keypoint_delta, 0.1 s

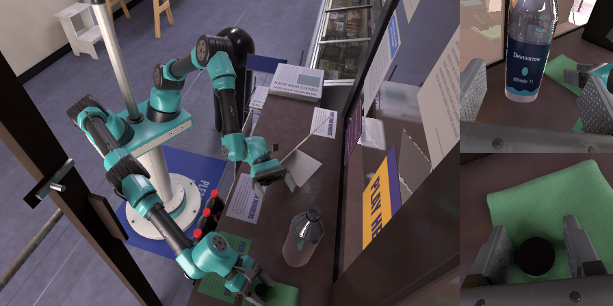R 101 845 237, 78 45 -44, -49 0 -87, 52. L 152 716 492, 35 0 -94, -94 0 -35, 94. Camera 1801, 1 74 67, 100 -1 0

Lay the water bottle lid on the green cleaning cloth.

R498494502502500504498500496 L500500500
